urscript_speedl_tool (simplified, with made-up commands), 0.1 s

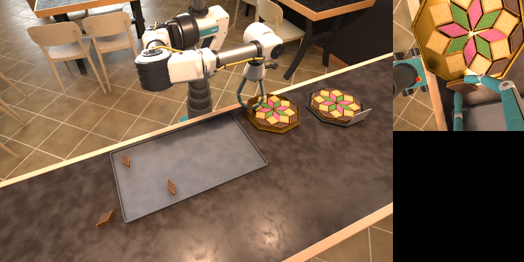R 202 668 700, 5 100 -2, -29 -1 -96, 105, tips 0 -138 177, 17 9 202, -17 9 201. Base. Camera 721, -3 77 64, 100 4 0

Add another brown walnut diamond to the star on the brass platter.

speedl(in_tool([0.025, 0.012, 0.022, 0.00, 0.00, 0.08]), a=5)
rq_move(108)
set_thumb([0.000, 0.000, 0.000])
set_index([0.000, 0.000, 0.000])
set_middle([0.000, 0.000, 0.000])
set_base([0.000, 0.000, 0.00])
